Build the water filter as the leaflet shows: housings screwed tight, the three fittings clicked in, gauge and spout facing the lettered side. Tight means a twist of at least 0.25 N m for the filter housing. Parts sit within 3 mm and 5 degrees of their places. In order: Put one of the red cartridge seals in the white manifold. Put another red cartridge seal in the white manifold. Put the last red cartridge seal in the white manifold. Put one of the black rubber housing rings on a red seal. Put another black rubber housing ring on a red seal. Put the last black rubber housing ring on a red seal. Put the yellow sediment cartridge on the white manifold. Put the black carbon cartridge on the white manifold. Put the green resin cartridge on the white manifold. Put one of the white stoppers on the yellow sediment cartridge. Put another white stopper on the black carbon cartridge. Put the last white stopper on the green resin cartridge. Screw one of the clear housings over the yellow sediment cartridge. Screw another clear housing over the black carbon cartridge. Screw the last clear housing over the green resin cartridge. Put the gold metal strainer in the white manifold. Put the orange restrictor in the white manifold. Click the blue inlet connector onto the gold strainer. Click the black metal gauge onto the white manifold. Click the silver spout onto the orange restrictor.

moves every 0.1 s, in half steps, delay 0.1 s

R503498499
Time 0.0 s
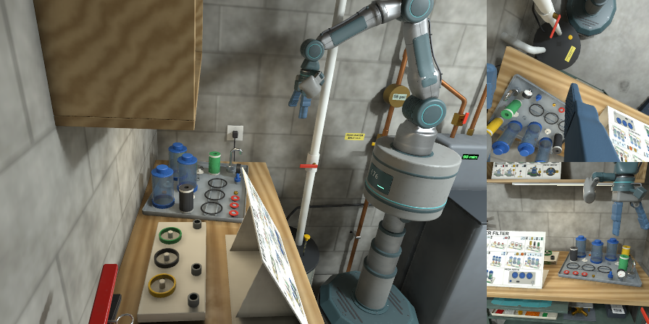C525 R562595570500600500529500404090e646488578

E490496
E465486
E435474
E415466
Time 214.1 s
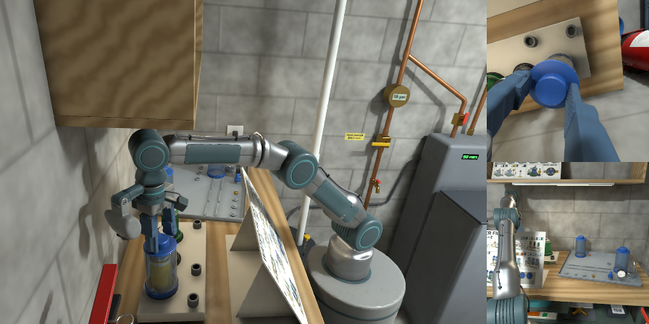C525 R455634408500600500470500405053e538589449

R525496501500406500500
R524496505500406500500
R521496509500406500500
R522496511502408501500
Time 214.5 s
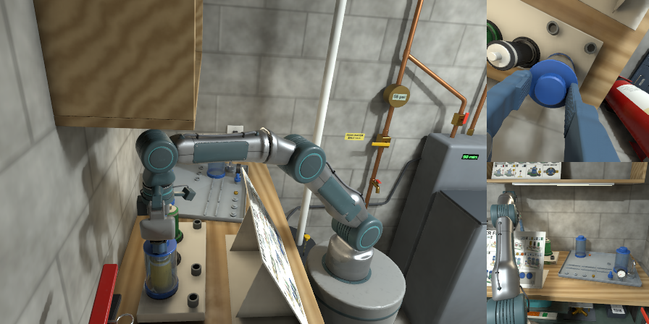C525 R459634408499600499539500408053e543584451

R515500515502418501500
R508500516500434500478
R502500511501462499500
hold
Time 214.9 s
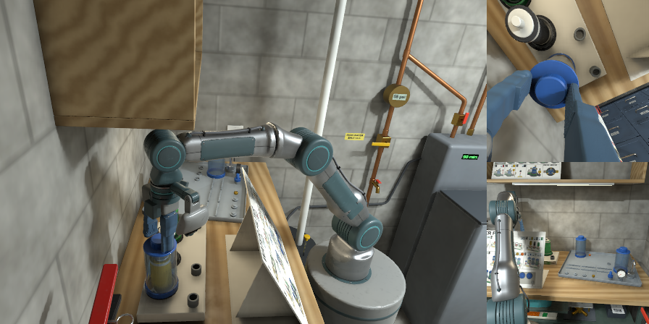C525 R461635411500600499582500443049e546582453

R503498501500500500500
R503498501500504500500
R501498497500530500500
R496498493498558501500
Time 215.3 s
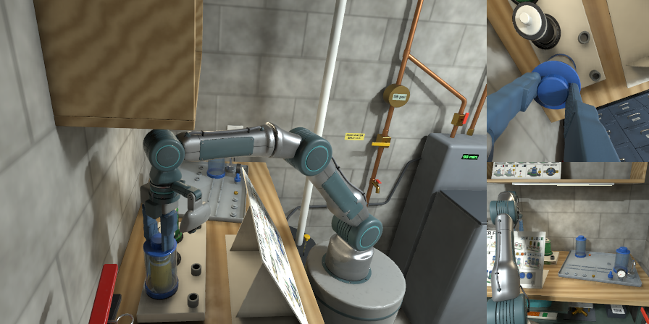C525 R461634411500600500582500443042e545583453

R492498493500572503500
R492500494500570503500
R495500496500546503500
hold
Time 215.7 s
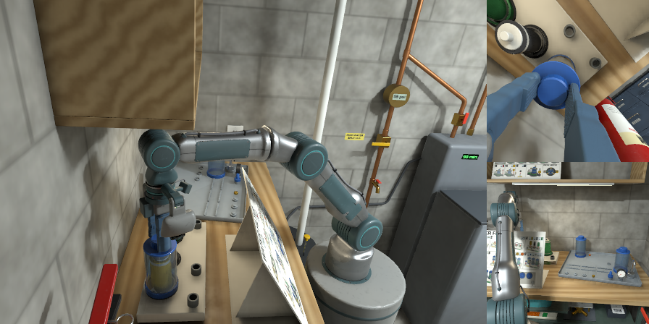C525 R460634409501600500549499413042e542585451

R499500502
hold
hold
R502500501501506503512
hold
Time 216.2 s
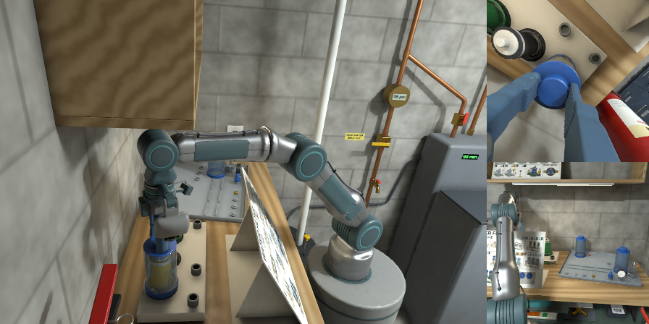C525 R459634409501600500546499411041e542585451

hold
hold
hold
R504494500499500502500
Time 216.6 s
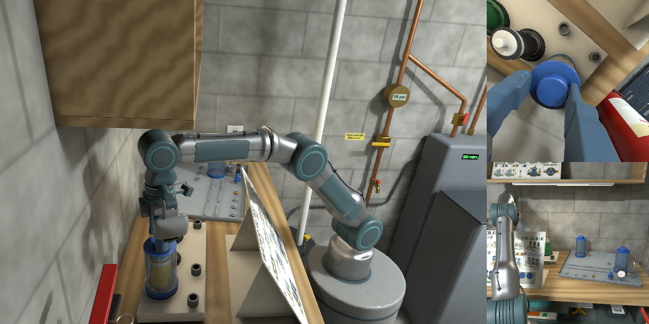C525 R459635409500600500545500410053e543585451

R509492500
R524488505496500507500
R540488518492500516500
R560482537488500525500
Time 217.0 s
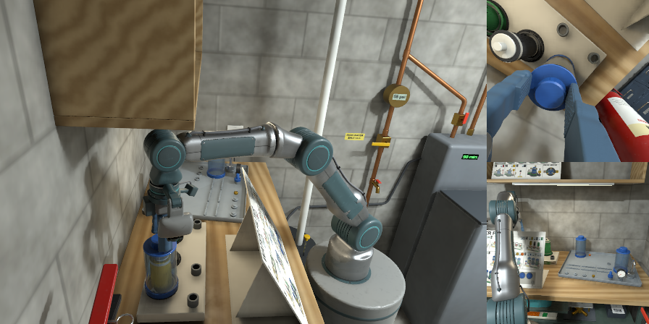C525 R463634410494600497545500411053e552577456

R569480550486502529500
R539484569490506524500
R492494590495508515500
R457502604497512507500
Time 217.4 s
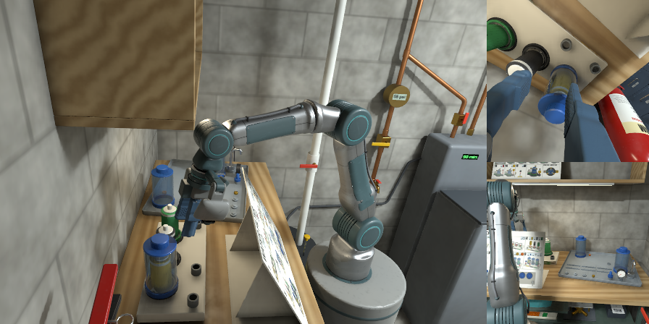C525 R470631425477597490541500409053e572564469

R451500612498514505500
R453496615499514506500
R455496615502514507500
R452498614501514509500
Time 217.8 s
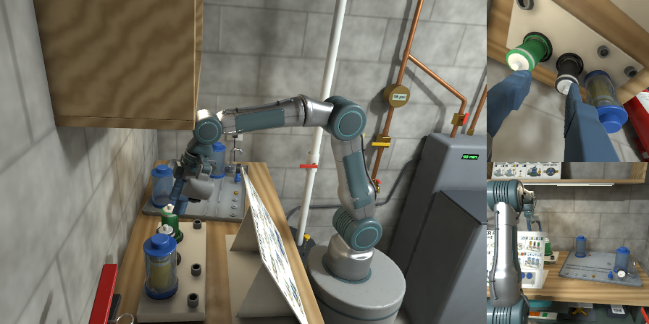C525 R459632449472596491532500405053e570564475

R451498614499514508503
R452498615500514508500
R451498615500516508500
R452498614500516508500
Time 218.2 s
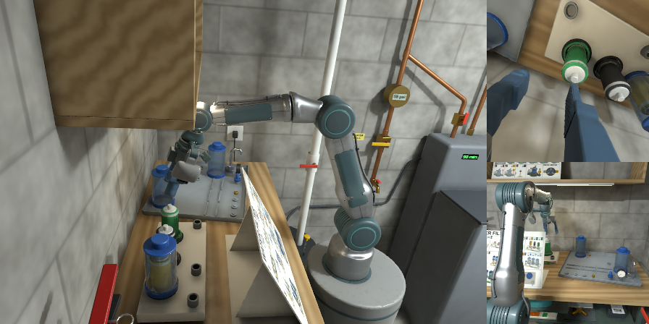C525 R448632474466594493521500402056e565566481

R450498614500514508500
R451498615500514508500
R452498616499514508500
R452498612499512508500
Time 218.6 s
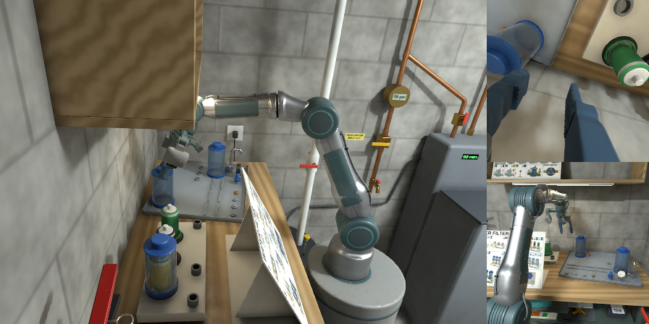C525 R437632499460592495511500401056e556570489

R453498609499512506500
R464500589501510506500
R474498564502508506500
R488496535
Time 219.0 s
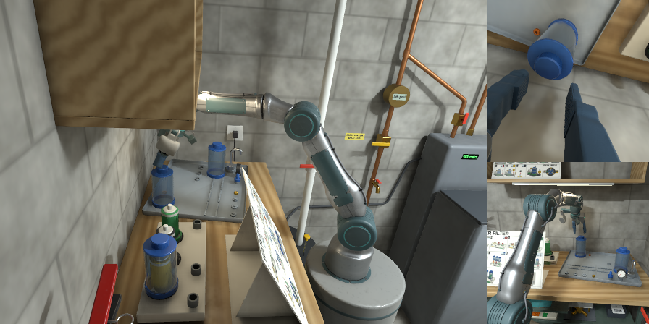C525 R428632518457590498504499400056e548576497

hold
R502498500
hold
hold
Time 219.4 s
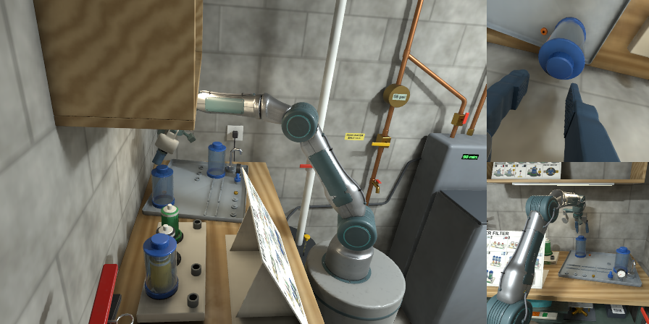C525 R427632520456590498504500400056e548576497

R502498500
hold
R500498498
hold
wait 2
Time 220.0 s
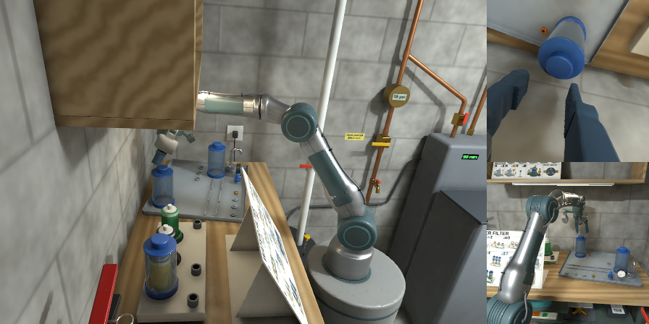C525 R427632520456590498504500400056e547577497

R506510498
R508524498
R506530498
R504530500
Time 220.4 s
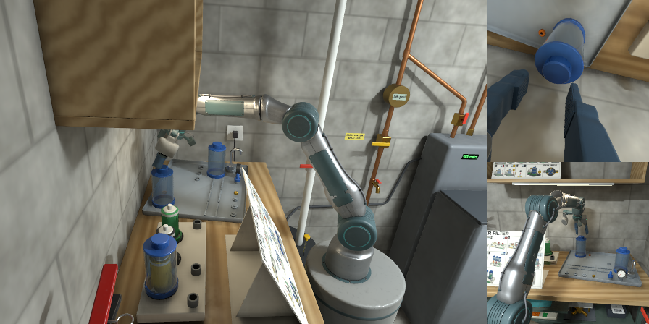C525 R428637520456590498504500400056e548576497

R504524502
R504516502
R504506500
R502500500
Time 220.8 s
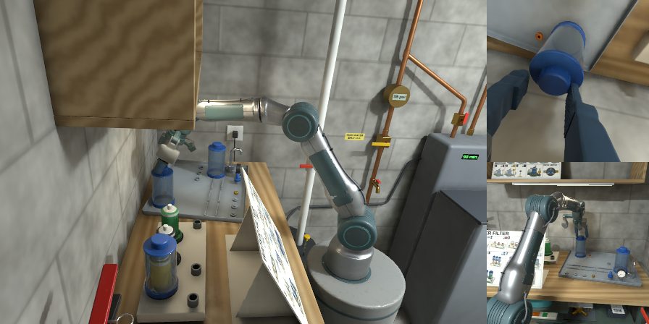C525 R428641520456590498504500400056e548576497

hold
R502498500500500500475
hold
hold
hold
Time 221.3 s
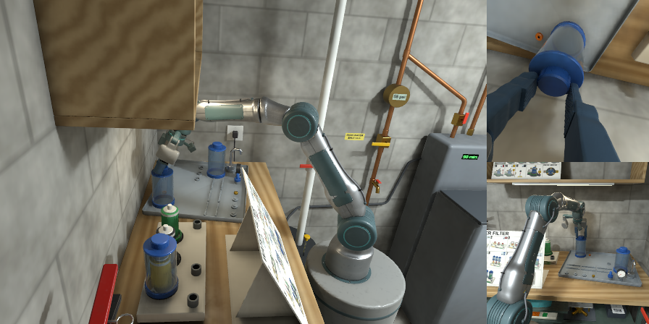C525 R428641520456590498504500400042e548576497

R502496500
R502490500
R504480500
R504472500500500500500
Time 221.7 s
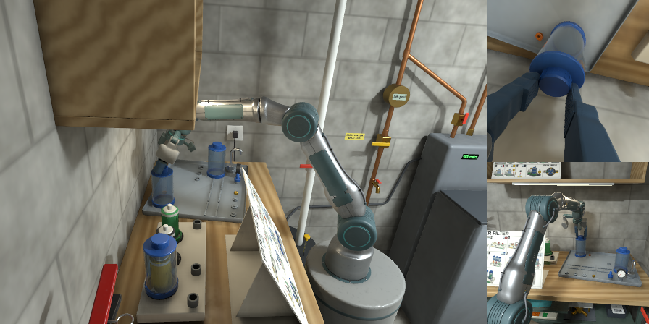C525 R428640520456590498504500400041e548576497

R504470500
R502480500
R502490500
hold
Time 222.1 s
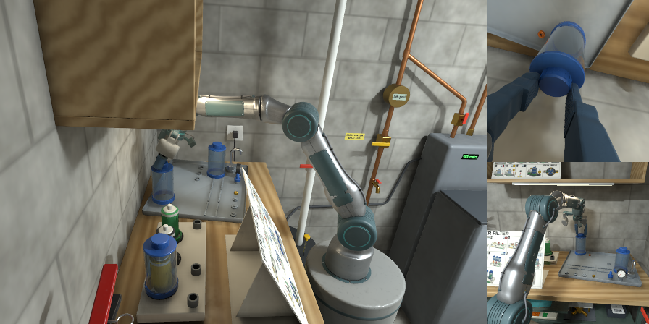C525 R428636520456590498504500400041e548576497

hold
R510480494500498500500
R523464483500496502500
R546450462502492506500
R565446443502490506500
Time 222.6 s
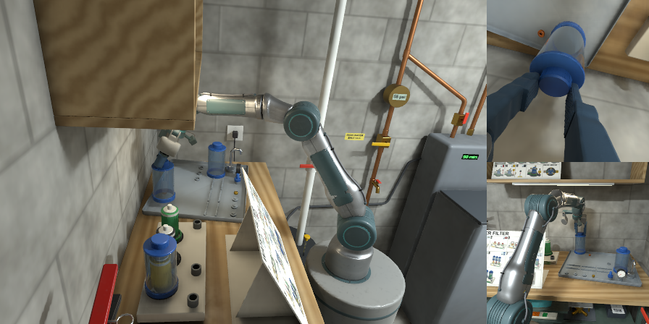C525 R431632517455589497506500400041e554572495

R577442433502488506500
R579444431501486506500
R577444429503486508500
R578446427503486509500
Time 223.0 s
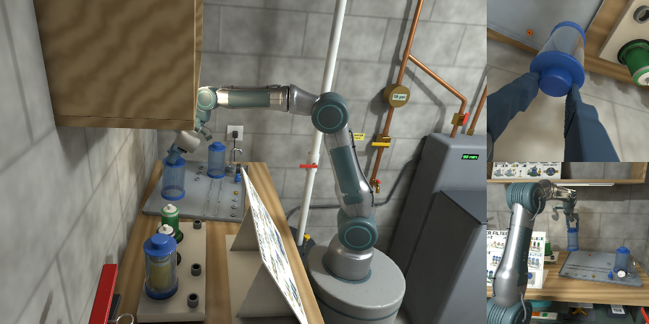C525 R447620503450586494515502401041e575562488

R573444422501486506500
R568444421501488506500
R556446413501490506500
R545446404501490504500
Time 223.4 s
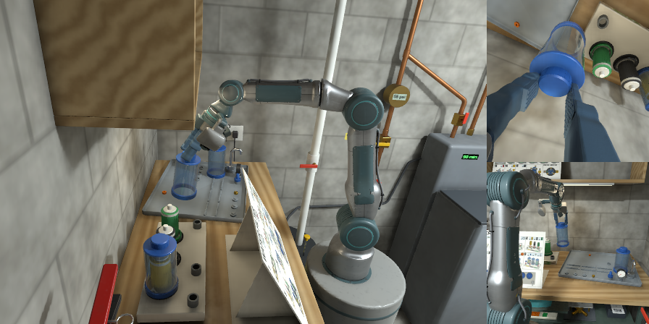C525 R462609486445583491524505403041e593558483

R520450397499492502500
R498456392499494502500
R484470387497494501500
R480480384497494503500
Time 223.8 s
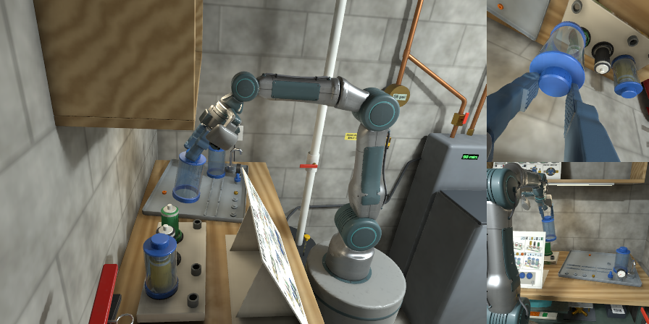C525 R465600463445582489528506404041e593558481

R482494388496492505500
R484504395496490505500
R488508417496492505500
R493504446499494504500
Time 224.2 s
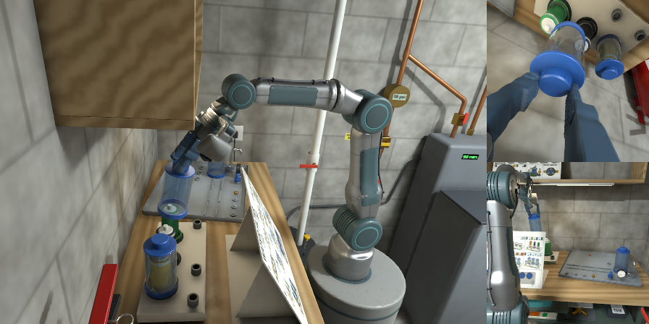C525 R461600439443581484533505406041e586560477

R499500476
R500496494
R502496501
hold
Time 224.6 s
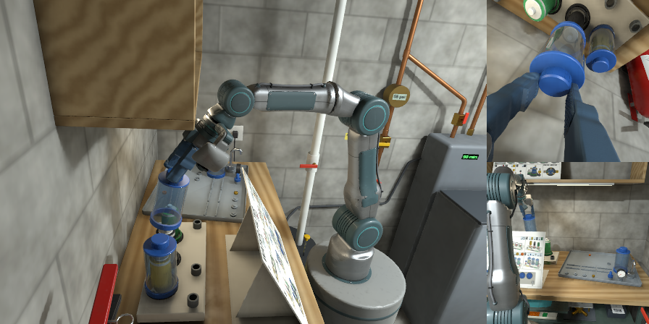C525 R460600434443580483535505407041e585560476

R504498502499500502500
hold
R502504501500498500500
R500520500502492496500
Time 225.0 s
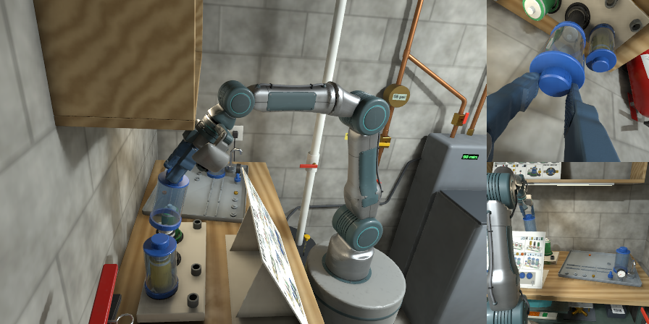C525 R460601434442580482535505407041e586560476

R497536501502488494500
R496542500502484495500
R498542499503482495500
R502542501504482497500
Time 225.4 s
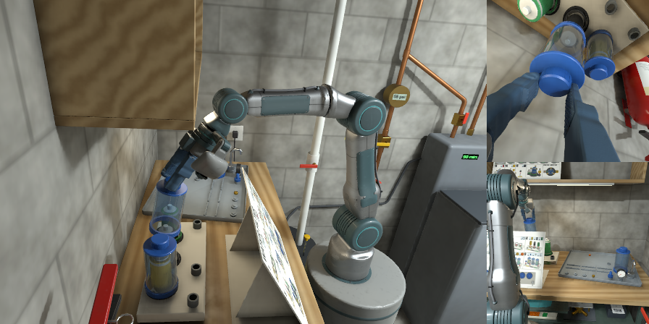C525 R458609434448582478545504411041e582561476

R502542501504480498500
R502544501505478496500
R496542502504474493500
R494540501504470488500
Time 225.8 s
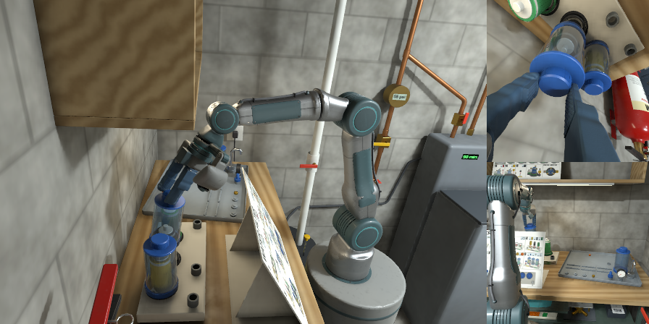C525 R458620433454585472559505419041e578562476

R494534501504468485500
R497526503504466490500
R503516503502470493500
R505506503502476496500
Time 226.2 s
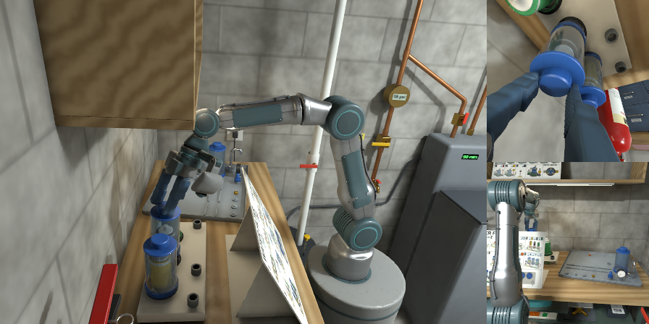C525 R456627433470589465577501437041e568565475

R504502502500484497500
hold
hold
hold
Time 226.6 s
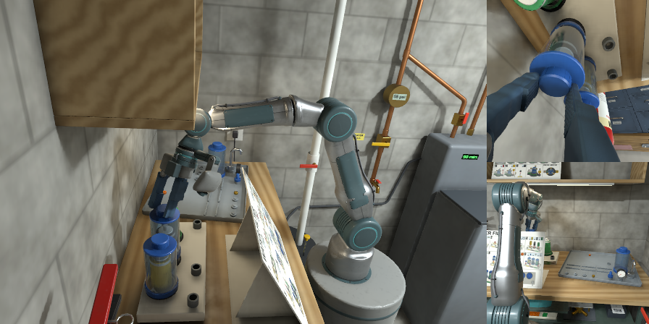C525 R456628433475589462583499444041e565566475

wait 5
R503504505502500499500
R503512505
R502514503502500499500
R504508502502504499500
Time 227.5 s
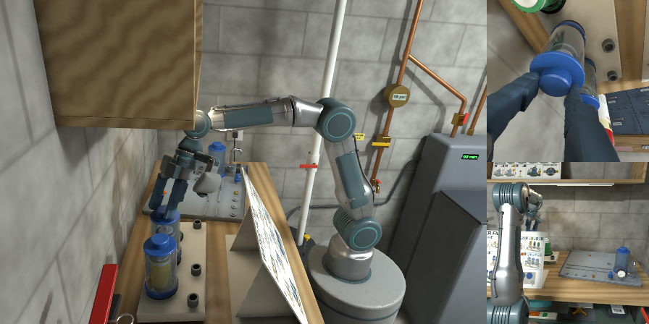C525 R456630434476590463583499444041e565566475

R500502500501518502500
R496500501501534502500
R492500499501550502500
R490500501501558501500
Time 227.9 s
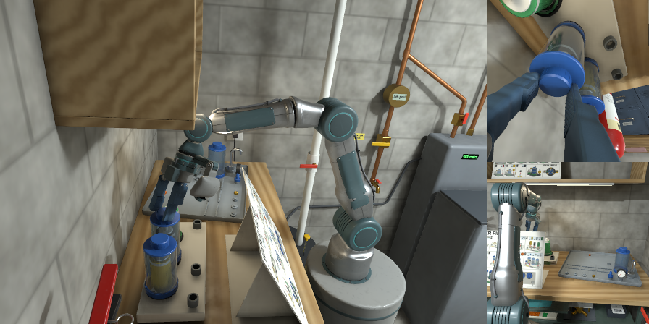C525 R455631434470590468572499430041e567565474

R490500502501562501500
R490500503500562503500
R490500506501560503500
R491500507502560501500
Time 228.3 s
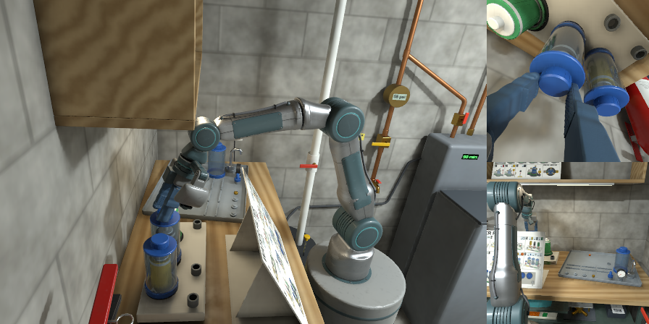C525 R452631434459590485533499406041e569565471

R492500508500562500500
R492500509500562502500
R493500512500562502500
R493500513500562500500
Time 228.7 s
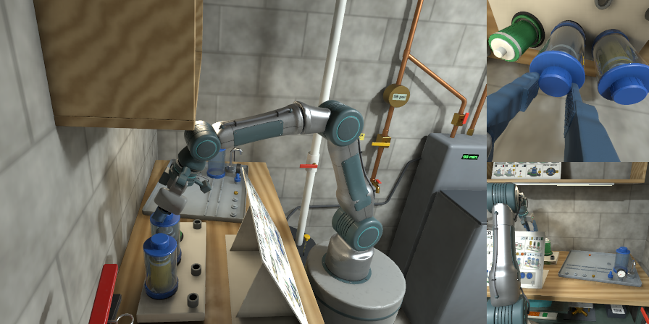C525 R450631435456590505487499401041e565567466

R494500513500562500500
R496500514501562502500
R498500516501562502500
R500500516501560502500
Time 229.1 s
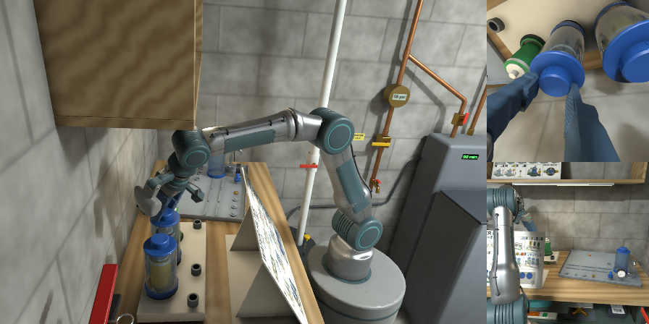C525 R448631438463590524444499417041e557572461

R502500516500554500500
R504500513500544500500
R505500510502526501500
hold
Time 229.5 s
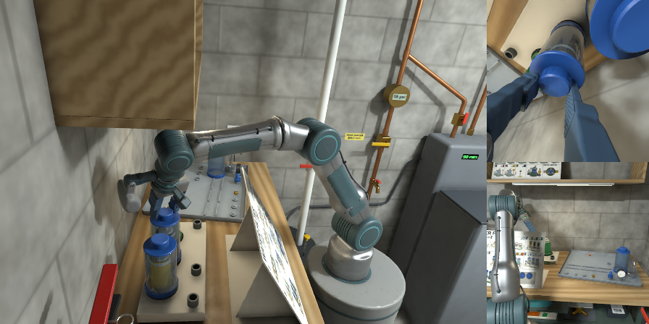C525 R447631440474590535418499443041e550577457

hold
R505502503500500500512
hold
hold
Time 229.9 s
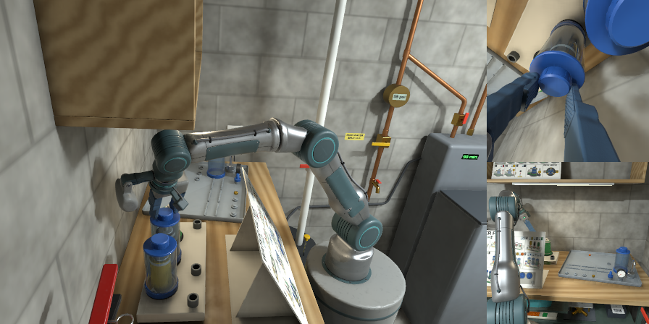C525 R447631440474590536417499444042e550578457

hold
R505500503500494500500
R502498494500468500500
R503496482499438497500
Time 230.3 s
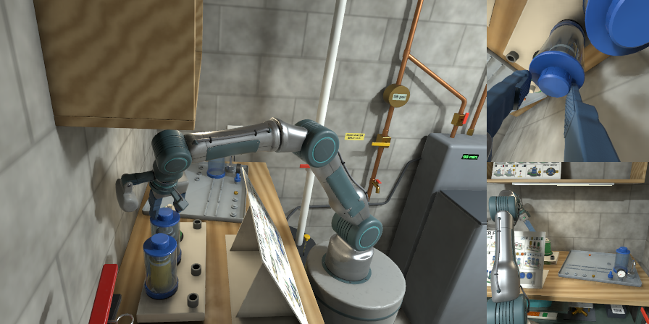C525 R447631440472590535420498440053e552576458

R508496475498414493500
R515498475496400490500
R523498481496396486500
R529498487497394486500
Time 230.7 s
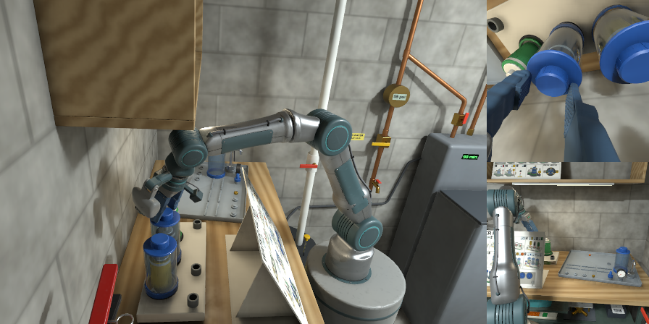C525 R449632435462592511474500403053e562569465

R529498493500394486500
R530496499503394486500
R530496503505394487500
R529498509509392486500
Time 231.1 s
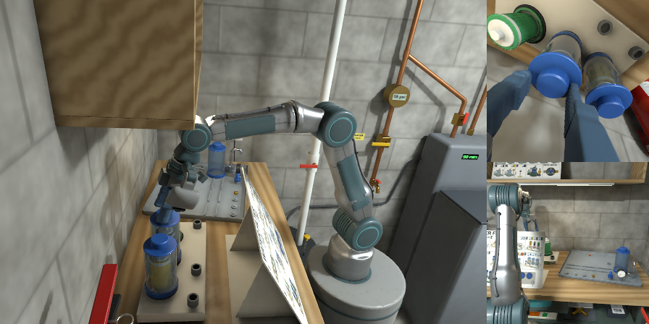C525 R455632433474595485552500414053e562568470

R526498515511392488500
R523500520512394492500
R519500526513394495500
R514498529514394498500
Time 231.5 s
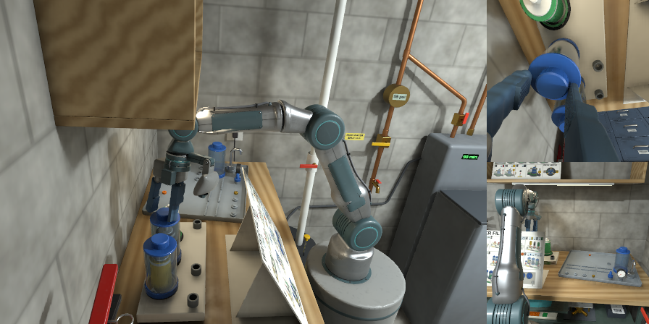C525 R460632436496598480598500479053e554572471

R508500531516394500500
R501498530516394503500
R496498528512394508500
R490498527511396508500
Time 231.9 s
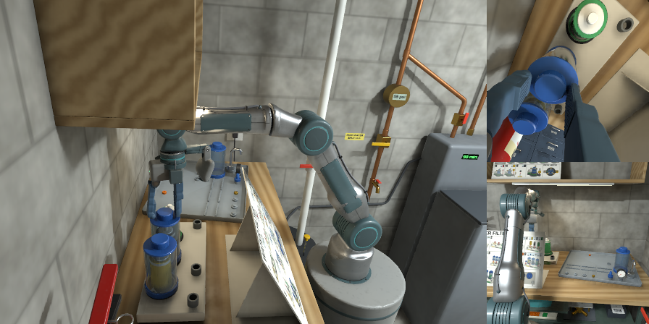C525 R460632443505600492583500556053e548576469

R486498520509406510500
R484502508506424511500
R490500503504456507500
R499498503
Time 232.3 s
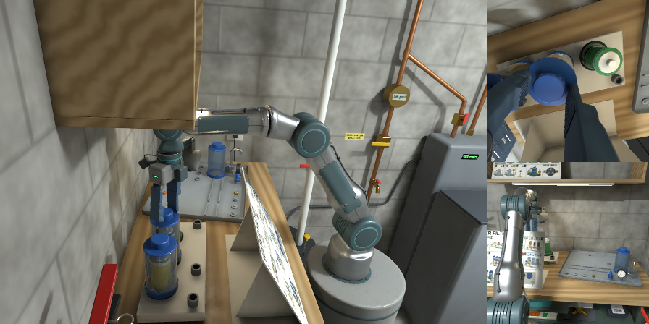C525 R457632446501600500533500594053e548576469

hold
hold
R499498498501502502500
R496498495501502502478
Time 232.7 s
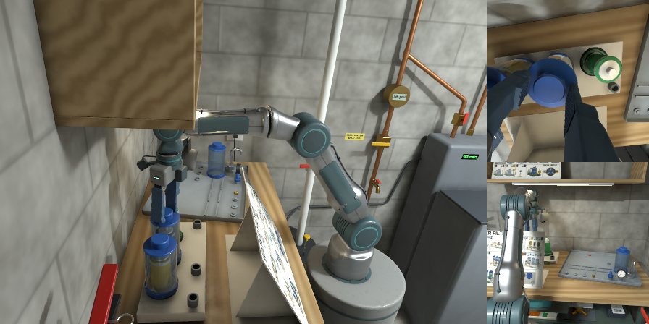C525 R456632446500600500531500595053e548576468

R498498494
hold
hold
R504498501498506501500
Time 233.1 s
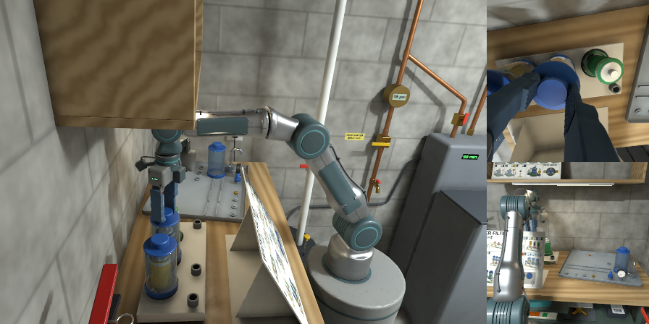C525 R455633445500600501532499595041e547577468

R508498499498532501500
R514498497499564503500
R516498493498590501500
R517498486497606502500
